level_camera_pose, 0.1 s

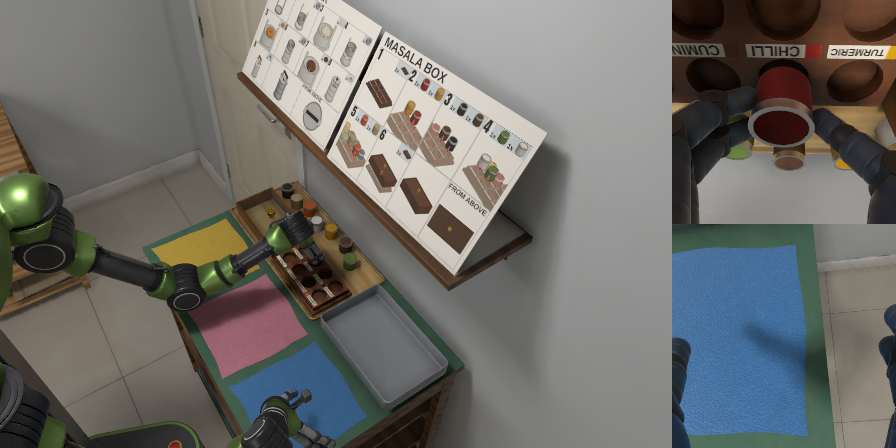R -65 1209 536, 48 82 31, 55 0 -84, 126, tips 0 -75 146, 12 74 147, -12 74 147. L -74 1265 1086, 30 94 16, -47 0 88, 34, tips 0 26 145, 12 -25 146, -12 -26 146. Base. Camera 1343, 0 72 69, 100 0 0
R484802384548582531555500416126t500500500i500500500m500500500 L481816522530594516453500588034t500500500i500500500m500500500 B500500500

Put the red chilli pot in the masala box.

L481817521530594516453500588020t500488496i500511497m500510498
